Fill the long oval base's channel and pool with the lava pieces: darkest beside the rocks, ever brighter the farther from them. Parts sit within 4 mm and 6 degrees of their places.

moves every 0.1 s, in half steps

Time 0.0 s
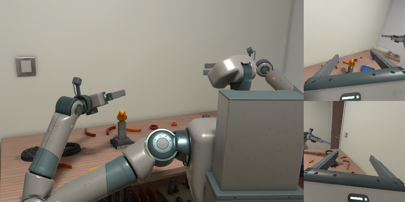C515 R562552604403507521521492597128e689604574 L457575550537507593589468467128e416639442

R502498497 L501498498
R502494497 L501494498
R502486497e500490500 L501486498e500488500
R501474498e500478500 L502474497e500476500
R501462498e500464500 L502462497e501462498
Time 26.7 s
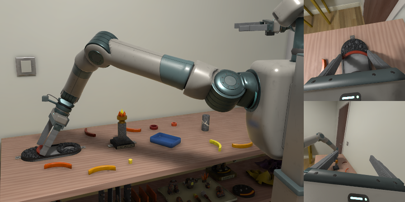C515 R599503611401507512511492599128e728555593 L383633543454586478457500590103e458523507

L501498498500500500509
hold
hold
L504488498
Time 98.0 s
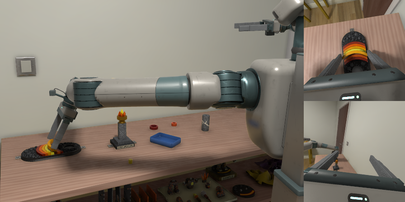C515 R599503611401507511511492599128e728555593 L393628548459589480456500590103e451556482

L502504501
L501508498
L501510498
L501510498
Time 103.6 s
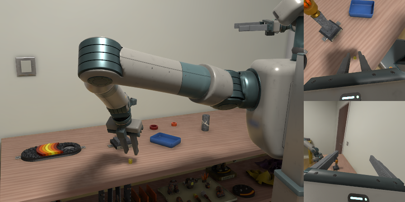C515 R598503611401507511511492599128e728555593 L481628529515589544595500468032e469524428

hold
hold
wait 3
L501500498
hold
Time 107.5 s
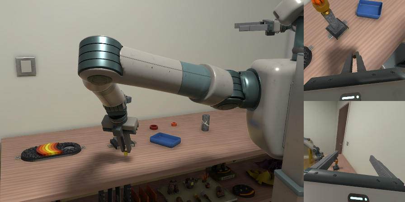C515 R599503611401507512511492599128e728555593 L474626532510589545598500479014e469523428

L380482548502438501500e479518529
L374488549502436501500e473524537
L373494548502434501500
L374496549500434503500
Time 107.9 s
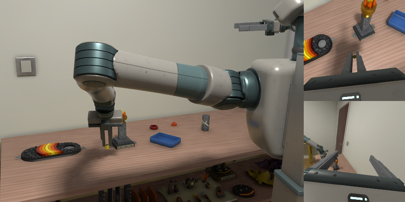C515 R598503611401507512511492599128e728555593 L452624541493589545598499517014e465527434

L376498548500434503500
L376498548500434503500
L376498548500436503500
L378498547500436503500
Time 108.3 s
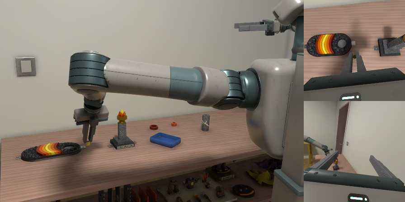C515 R599503611401507512511492599128e728555593 L432624548478589540586499550014e459534445

L390500541500442503500
L405502534500448503500
L429510525500462503500
L453516517499474502500
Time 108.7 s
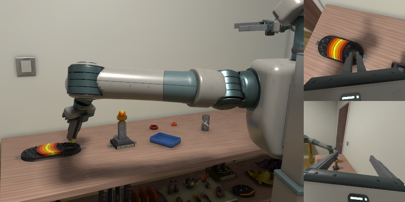C515 R598503611401507512511492599128e728555593 L411625556464589529562499578014e454542457

L474516508499486502500
L488510503499492502500
L497504500
hold
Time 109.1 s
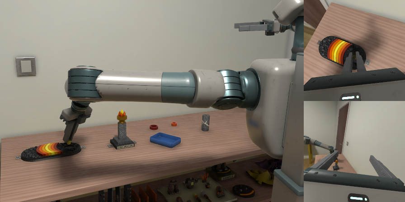C515 R599503611401507512511492599128e728555593 L408628558462589526557500582014e453544461

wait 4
L502498497
hold
L502502497
L501506498
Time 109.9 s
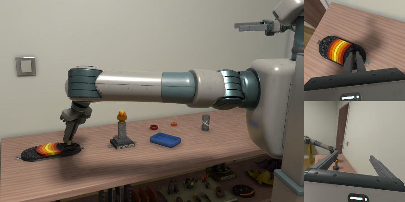C515 R599503611401507512511492599128e728555593 L408628558462589526556500583014e453544461

L503508500
L503510500
L503510500
L501510498
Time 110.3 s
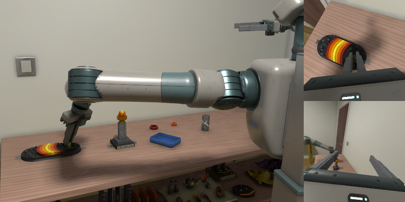C515 R599503611401507512511492599128e728555593 L408631558462589526556500583014e453545461

L501510498
L501510498
L503508500
L503504500
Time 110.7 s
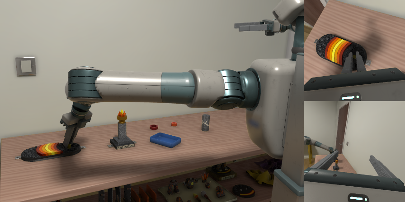C515 R599503611401507511511492599128e728555593 L408633558462589526556500583014e453545462

hold
hold
L502498497
hold
hold
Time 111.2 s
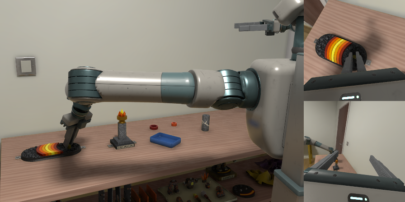C515 R599503611401507512511492599128e728555593 L408633558462589526556500583014e453545462

hold
L501498498500500500510
L503498500500500500506
hold
hold
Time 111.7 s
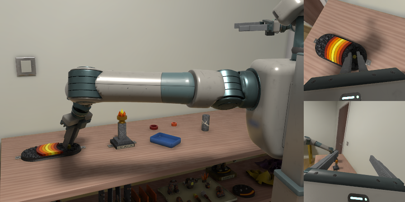C515 R599503611401507512511492599128e728555593 L408633558462589526556500583020e453545462

L501492498
L501476498
L503456502
L513444519502502501500
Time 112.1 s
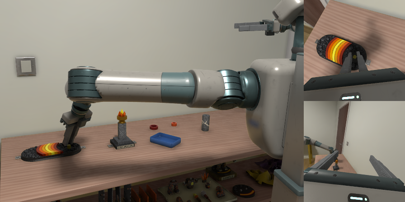C515 R598503611401507511511492599128e728555593 L408630558462589526556500583020e453545461

L522442544502504501500
L537450574502508501500
L548458600502510501527
L557468614502510501500
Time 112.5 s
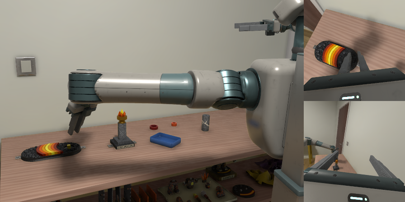C515 R599503611401507512511492599128e728555593 L413621569463588528560500580041e452548467

L562476618502510501500
L565484617502512501500
L569490615500512503500
L573496613500512503500e508542608
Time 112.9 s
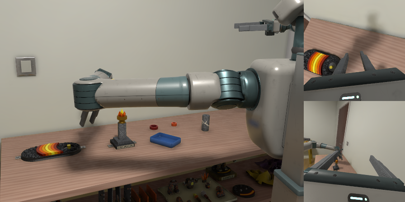C515 R598503611401507512511492599128e728555593 L424619591464588531565500576047e451557484

L579496613502512501500
L584494609503514502500
L590496604503514502500
L595496597503514502500
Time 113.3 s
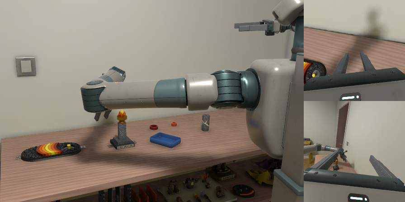C515 R599503611401507512511492599128e728555593 L439619611466588535571500570047e454563502

L601496592502514501500
L607496584502514501500
L612496577502514501500
L618498569503514502500
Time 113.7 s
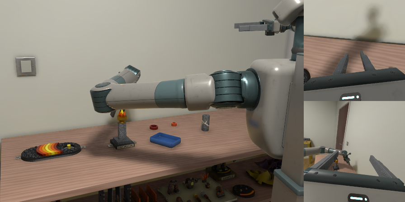C515 R599503611401507512511492599128e728555593 L457619626469587538577500564047e459568518

L621496562503512502500e536514579
L627496554502512501500
L629496548502512501500
L632496540502514501500
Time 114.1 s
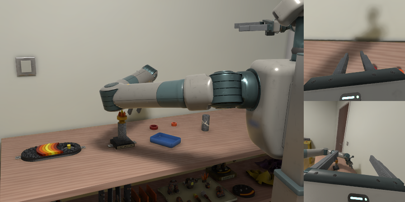C515 R599503611401507512511492599128e728555593 L479618637471586541582500558047e466571532

L631498534502514501500
L633500528502512501500
L634504524503512500500
L635510520503512500500
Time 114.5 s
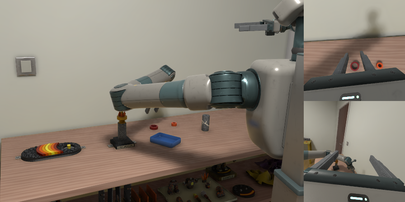C515 R599503611401507512511492599128e728555593 L503619643473586544586500551047e474574543

L633518516502512501500e557520561
L621530512500510500500e556522556
L603534511500510500500
L577536507
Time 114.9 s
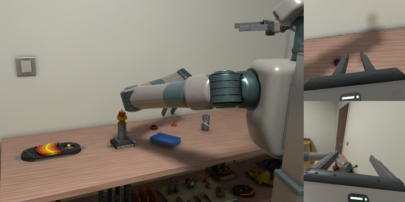C515 R599503611401507512511492599128e728555593 L522623646476585546589500546047e483578553

L554530505503506500500
L532520501
L516512499
L506504499500500500500
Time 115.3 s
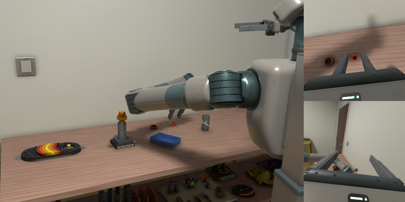C515 R599503611401507511511492599128e728555593 L532628647477585548590500543047e487581555

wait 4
L500498497
hold
L500498497
hold
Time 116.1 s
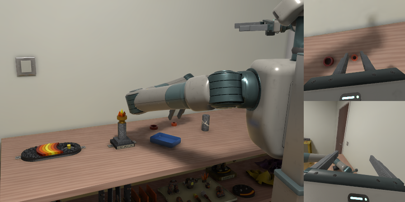C515 R599503611401507511511492599128e728555593 L532628647477585547590500543047e487581556

hold
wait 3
L498510496
L496522495
L496528495
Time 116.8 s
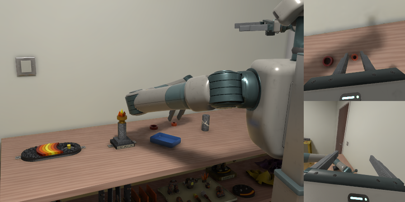C515 R599503611401507511511492599128e728555593 L532631646477585547590500543047e487582555

L497524498
L498516499
L500510497
L500504497
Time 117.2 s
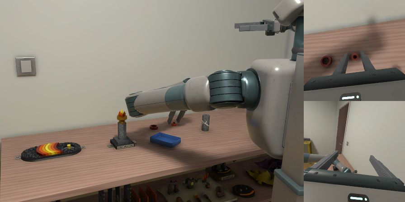C515 R599503611401507511511492599128e728555593 L531634646477585547590500543047e487584554

L500502497
hold
L501500498500500500478
L501498498
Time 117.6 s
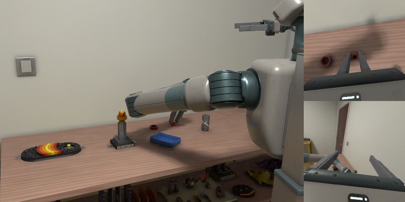C515 R599503611401507511511492599128e728555593 L531635646477585547590500543030e487584554

hold
hold
L501498498500500500493
L501498498500500500504
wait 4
L500470497
L497444498
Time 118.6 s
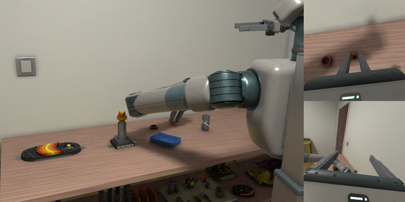C515 R599503611401507511511492599128e728555593 L531634646477585547590500543030e487584554

L476432495
L450440493500496500500
L416450490500492500500
L391456487500490500500
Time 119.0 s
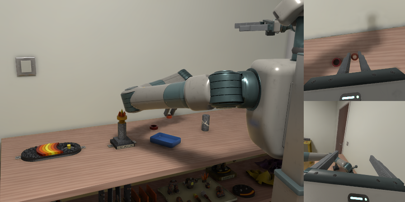C515 R599503611401507511511492599128e728555593 L521622645476585547589500546030e482578552

L374464482500490500500e445468447
L368474480500488500500e445470442
L366484476500488500500
L367490472500488500500
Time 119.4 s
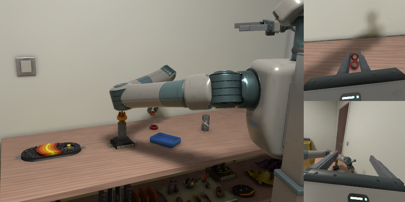C515 R599503611401507511511492599128e728555593 L498618642473585545586500552030e472573542

L368494467500488500500
L370498464502486501500
L372498458502486501500
L374498452502486501500
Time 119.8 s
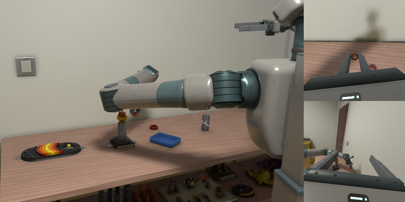C515 R599503611401507511511492599128e728555593 L477618636470585543582500558030e464571529

L378496443499488502500
L381498435499486502500
L386496426500486500500
L390498419500486500500
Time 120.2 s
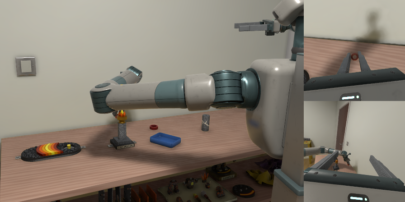C515 R599503611401507511511492599128e728555593 L453618624466585540576500565030e458568516

L396498411500486500500
L404496407500486500500
L410496399500488500500
L417496394499488502500
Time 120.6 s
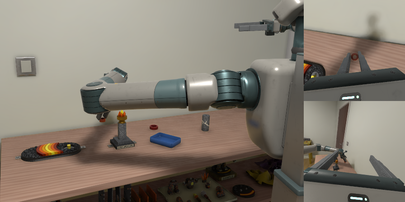C515 R599503611401507511511492599128e728555593 L435618607463585537570500571030e453564499

L421498387499488502500
L427498387500486500500
L432500383500486500500
L435502380500488500500
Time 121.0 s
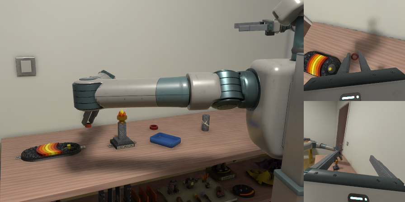C515 R599503611401507511511492599128e728555593 L422618587460585534564500577030e451556481

L439510381498488499500
L442518380498488499500
L451528392500490500500
L458534405500492500500e510466443
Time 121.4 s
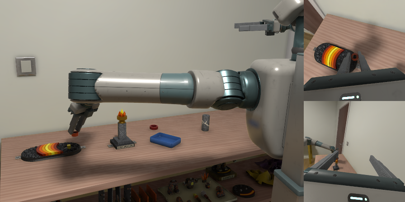C515 R599503611401507511511492599128e728555593 L411622567458585531559500581030e452546465

L471534429500494500500e508482459
L480528450
L489520472500496500500
L495512486
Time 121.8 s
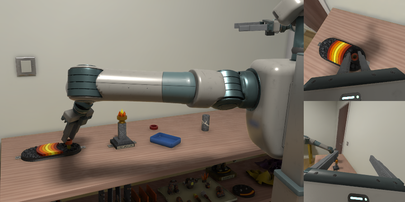C515 R599503611401507511511492599128e728555593 L407628558457585530557500582030e454543459

hold
hold
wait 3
L504496498
L506496499
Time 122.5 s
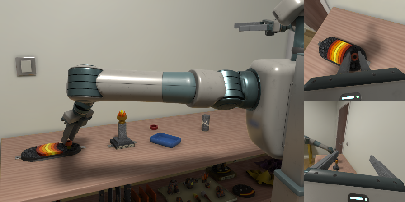C515 R599503611401507511511492599128e728555593 L407628558457585530556500583030e454543459

hold
hold
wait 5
L504498495
L504500495
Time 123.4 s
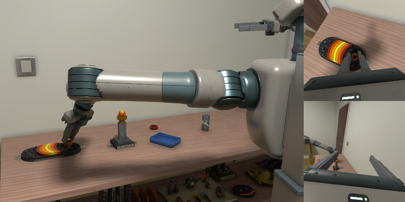C515 R599503611401507512511492599128e728555593 L408628558457585530556500583030e454543459

L504504495499500502500
L502506497
L501510498
L501510498
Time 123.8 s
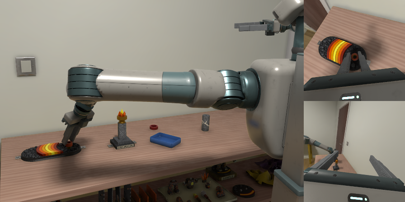C515 R599503611401507512511492599128e728555593 L408630558456585529556500583030e454544459

L501510498
L501510498
L503510500
L503508500
